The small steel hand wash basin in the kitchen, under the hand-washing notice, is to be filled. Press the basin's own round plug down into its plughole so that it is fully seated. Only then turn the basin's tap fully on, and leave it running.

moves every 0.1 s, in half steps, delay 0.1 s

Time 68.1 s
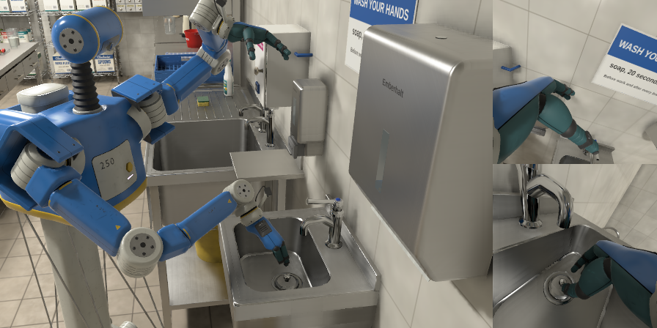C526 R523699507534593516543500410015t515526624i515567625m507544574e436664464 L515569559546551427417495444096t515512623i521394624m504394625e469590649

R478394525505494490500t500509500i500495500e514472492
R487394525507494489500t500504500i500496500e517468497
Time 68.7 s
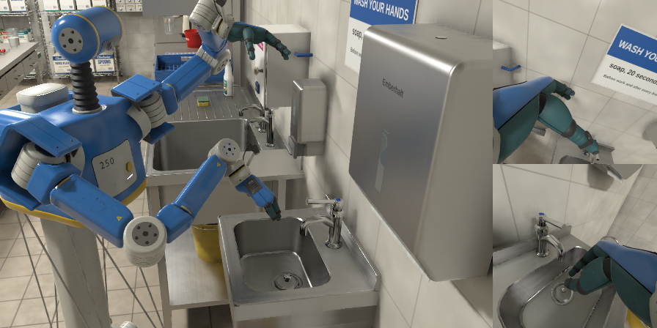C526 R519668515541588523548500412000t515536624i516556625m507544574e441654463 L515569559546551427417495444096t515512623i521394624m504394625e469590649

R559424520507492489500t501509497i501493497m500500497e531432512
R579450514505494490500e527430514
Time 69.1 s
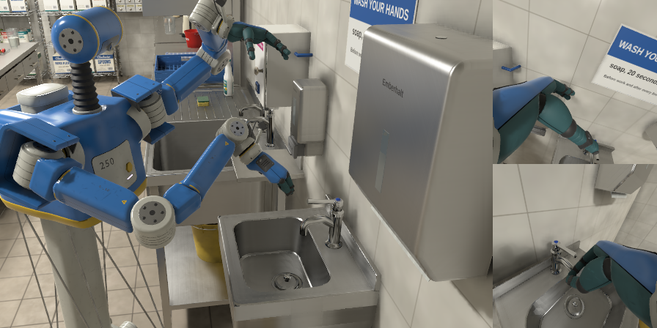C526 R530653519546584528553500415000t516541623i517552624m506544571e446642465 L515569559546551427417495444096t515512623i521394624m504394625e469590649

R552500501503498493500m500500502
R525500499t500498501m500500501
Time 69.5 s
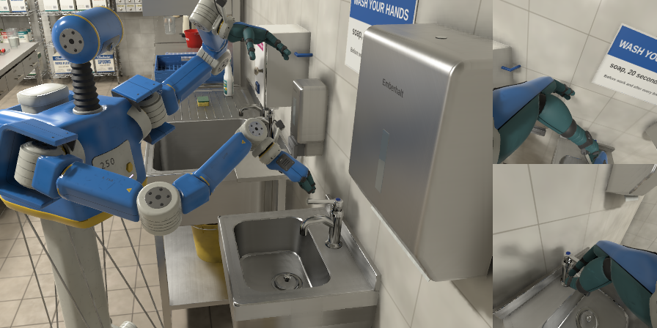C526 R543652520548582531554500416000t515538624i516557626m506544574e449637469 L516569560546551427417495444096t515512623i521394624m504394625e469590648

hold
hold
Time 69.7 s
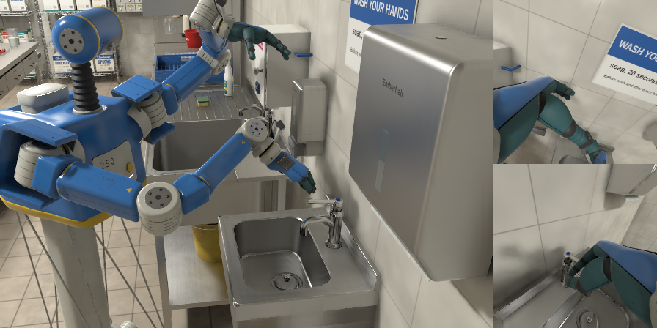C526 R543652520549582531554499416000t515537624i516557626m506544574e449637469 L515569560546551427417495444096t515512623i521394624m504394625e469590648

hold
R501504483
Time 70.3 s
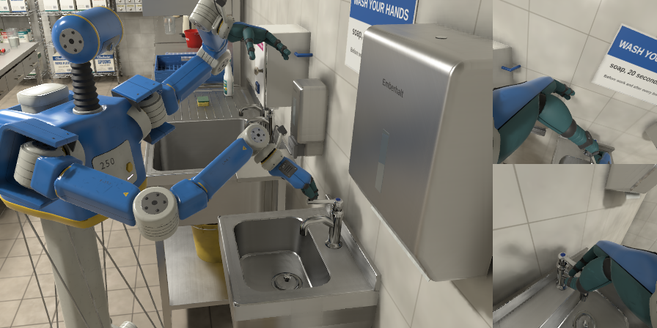C526 R544654514548582532555500417000t515537624i516557626m506544574e447638465 L515569560546551427417495444096t515512623i521394624m504394625e469590648

R501504445504478495500
R506504442504474495500i499504501
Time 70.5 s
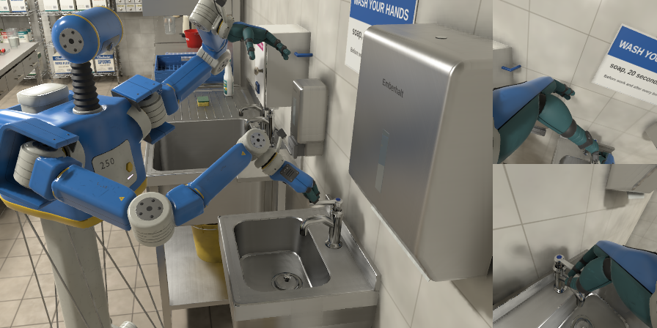C526 R544654510547581535560500420000t515537624i517553625m506544574e445639461 L515569560546551427417495444096t515512623i521394624m504394625e469590648

R512504440507472496500i499506501
R521504442507472496500
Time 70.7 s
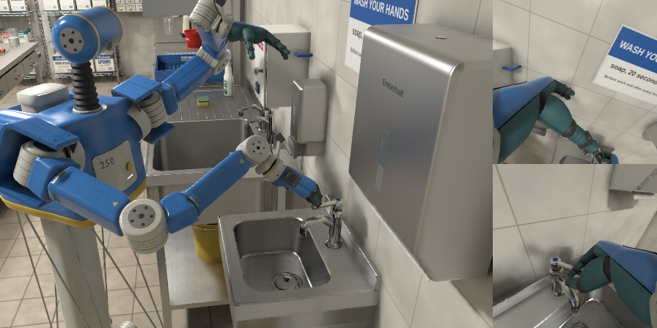C526 R545654505545579541568500426000t515537624i517553624m506544574e442641456 L515569560546551427417495444096t515512623i521394624m504394625e469590648

R526504446507472496500i498508502
R533506454507470496500i498509502e492492484
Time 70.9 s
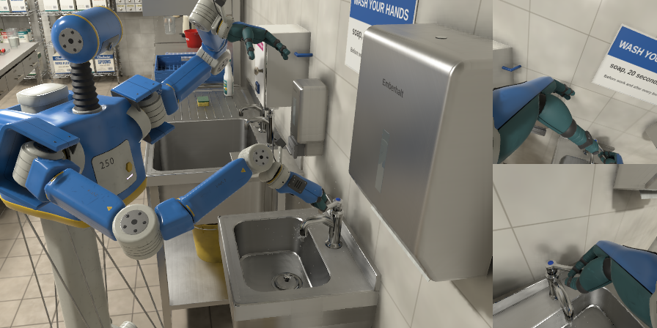C526 R547654501542578547575500434000t515537624i517553624m506544574e440642452 L515569560546551427417495444096t515512623i521394624m504394625e469590648

R538506460508472495500
R542504465508472495500i498509502
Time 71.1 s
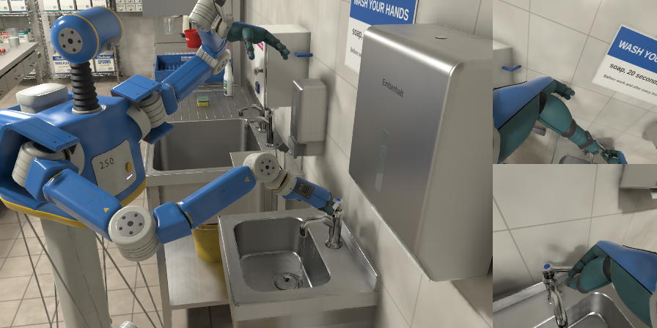C526 R550654497537576553582500442000t515537624i516554625m506544574e439641450 L515569560546551427417495444096t515512623i521394624m504394625e469590648

R541504472507474496500i498509502
R538502481505480497500
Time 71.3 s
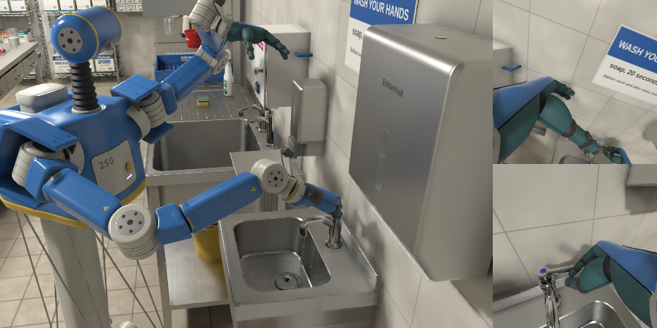C526 R554655494534574558587500450000t515537624i516556625m506544574e439640450 L515569560546551427417495444096t515512623i521394624m504394625e469590649

R528500492505486497500
R517498497503492498500i498512503
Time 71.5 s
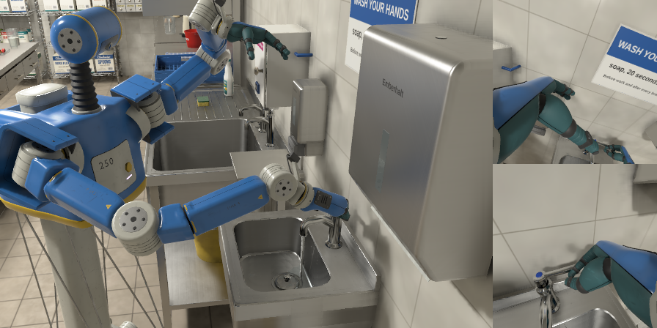C526 R557655493530573562590500456000t515537624i517551624m506544574e441639452 L515569559546551427417495444096t515512623i521394624m504394625e469590649

Ri497515504
Ri497517505
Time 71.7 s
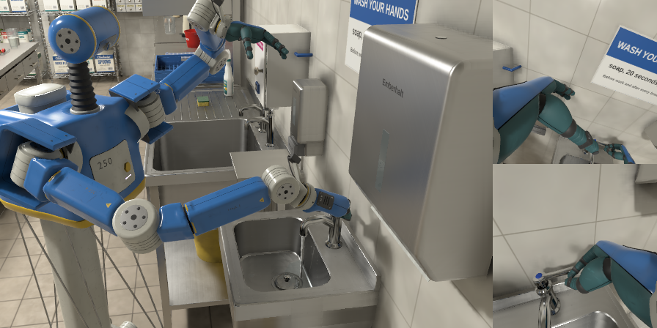C526 R557654492529572563591500458000t515537624i517550623m506544574e442639454 L514569559546551427417495444096t515512623i521394624m504394625e469590649

R510502501i496519505
Ri496521505
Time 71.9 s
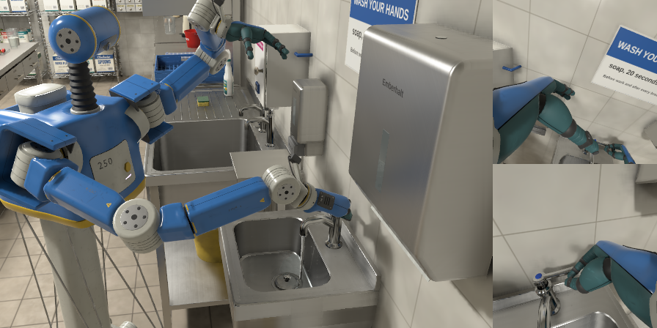C526 R557655492529572563591500458000t515536625i517549623m506544574e442639454 L514569559546551427417495444096t515512623i521394624m504394625e469590649

R507500503t500497500i495527504
R488496500t500484500i496540502
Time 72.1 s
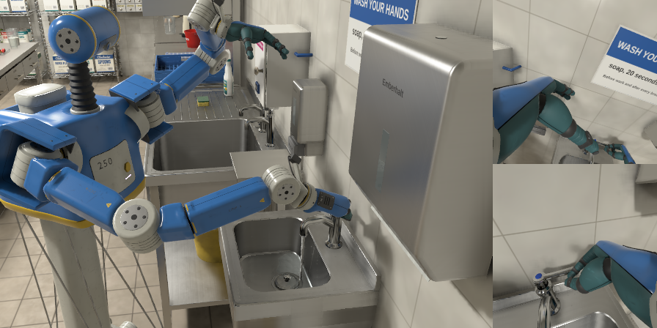C526 R557654492529572563591500458000t515536625i517549623m506544574e442639454 L514569559546551427417495444096t515512623i521394624m504394625e469590649

R465488496t500473500i496551499
R437480490i497550497
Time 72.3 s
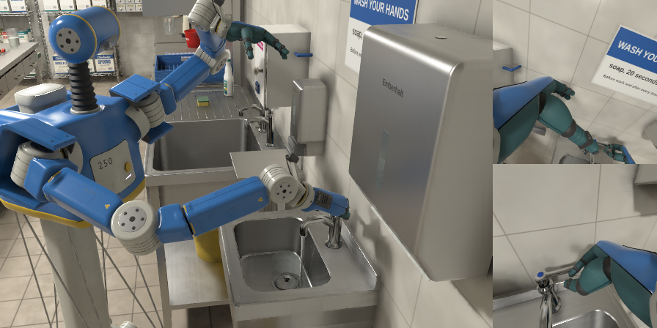C526 R555654493529572563591500458008t515529625i516560625m506544574e441639453 L514569559546551427417495444096t515512623i521394624m504394625e469590649

R416476486i499543493
R403472488i501526494e439512432
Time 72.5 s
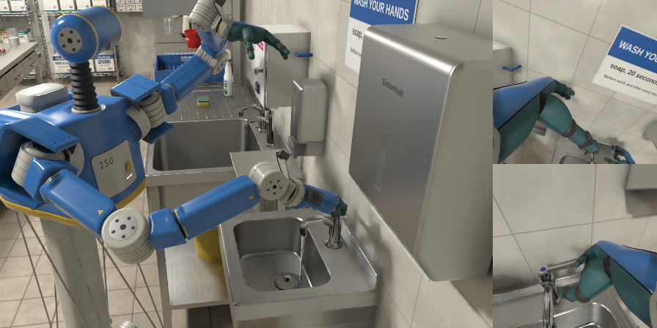C526 R549652492530572563591500458041t515512625i514593624m506544574e437641447 L515569560546551427417495444096t515512623i521394624m504394625e469590649

R393468491i501496501e438506435
R388464494i501480505
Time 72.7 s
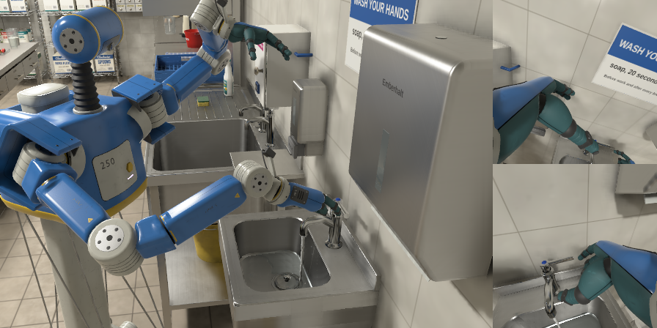C526 R539649490530572563591500457052t515509625i515609620m506544574e431643440 L516569559546551427417494444096t515512623i521394624m504394625e469590649

R389464496i500478505
R396466499i500486503
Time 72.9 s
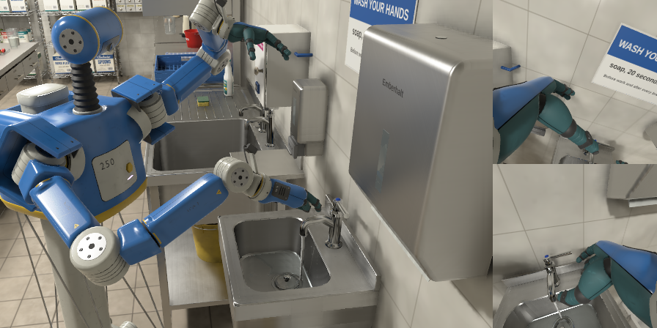C526 R529646490530572563590500457045t515509625i515594624m506544574e424643434 L515569559546551427417495444096t515512623i521394624m504394625e469590649

R405470498i500494501
R423476498t500501500i500497500
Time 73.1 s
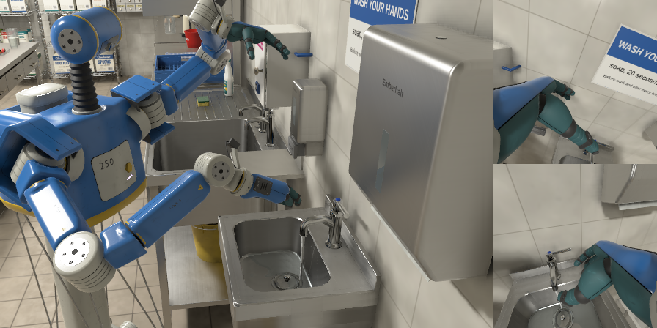C526 R519643490530572563591500457041t515509625i515586625m506544574e419644429 L515569559546551427417495444096t515512623i521394624m504394625e469590649

R442482498
R467488500
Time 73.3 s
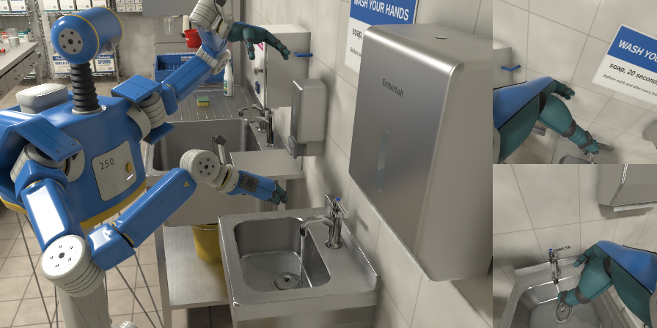C526 R512641489530572563591500457040t515509625i515584625m506544574e414643426 L515569559546551427417495444096t515512623i521394624m504394625e469590649

hold
R496498500
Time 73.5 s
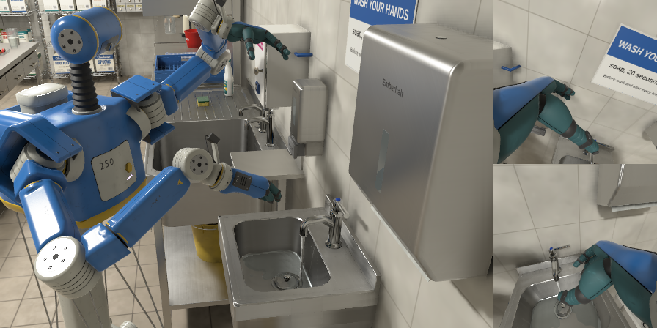C526 R509640489530572563591500458039t515509625i515584625m506544574e412643425 L515569559546551427417495444096t515512623i521394624m504394625e469590649

hold
hold
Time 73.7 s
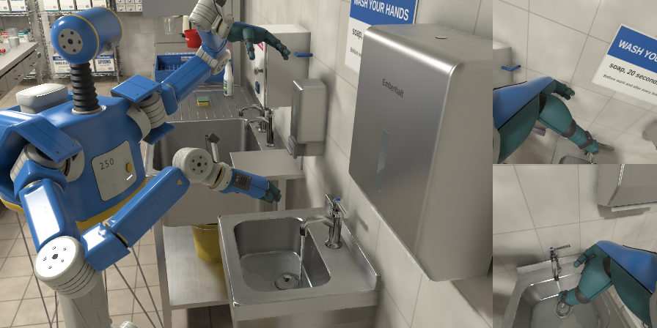C526 R509640489529572563591500458039t515509625i515584625m506544574e411643425 L515569559546551427417495444096t515512623i521394624m504394625e469590649

hold
hold
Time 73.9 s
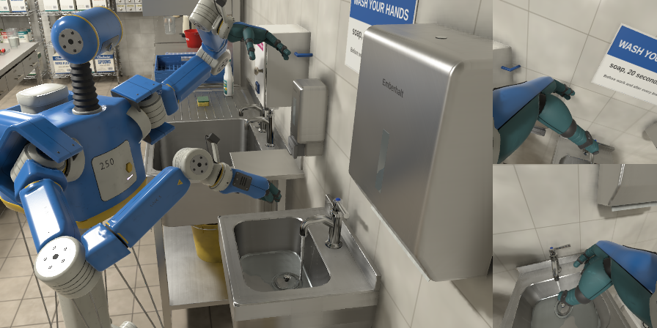C526 R509640489529572563591500458039t515509625i515584625m506544574e411643425 L515569559546551427417495444096t515512623i521394624m504394625e469590649

hold
hold
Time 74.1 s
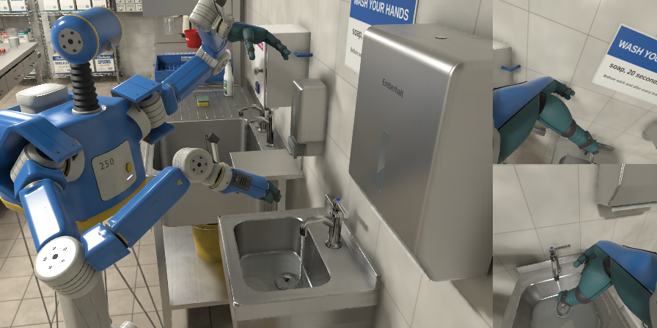C526 R509640489529572563591500458039t515509625i515584625m506544574e411643425 L515569559546551427417495444096t515512623i521394624m504394625e469590649

hold
hold
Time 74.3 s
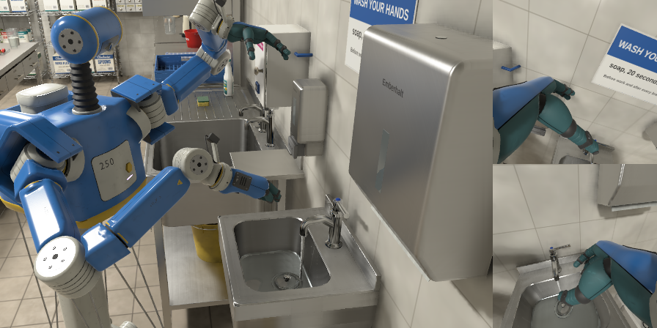C526 R509640489529572563591500458039t515509625i515584625m506544574e411643425 L515569559546551427417495444096t515512623i521394624m504394625e469590649

hold
hold
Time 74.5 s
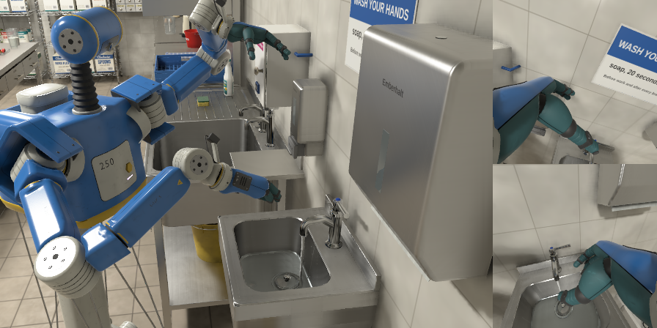C526 R509640489529572563591500458039t515509625i515584625m506544574e411643425 L515569559546551427417495444096t515512623i521394624m504394625e469590649

hold
hold
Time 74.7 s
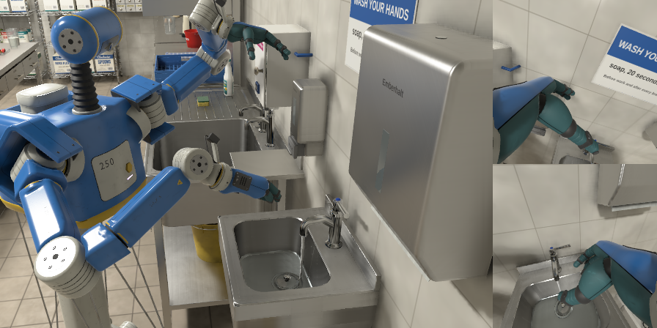C526 R509640489529572563591500458039t515509625i515584625m506544574e411643425 L515569559546551427417495444096t515512623i521394624m504394625e469590649

hold
hold
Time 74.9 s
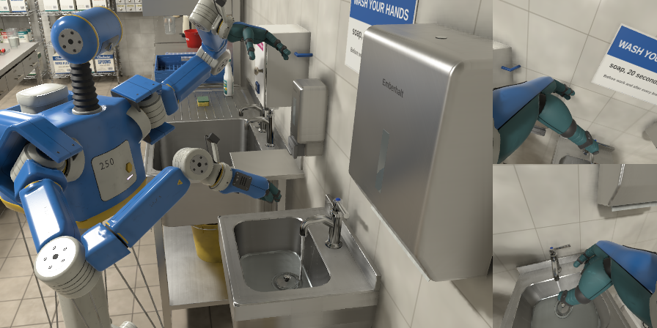C526 R509640489529572563591500458039t515509625i515584625m506544574e411643425 L515569559546551427417495444096t515512623i521394624m504394625e469590649

hold
hold
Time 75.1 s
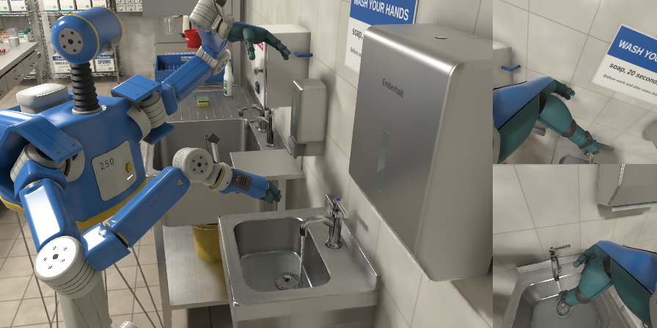C526 R509640489529572563591500458039t515509625i515584625m506544574e411643425 L515569559546551427417495444096t515512623i521394624m504394625e469590649

done
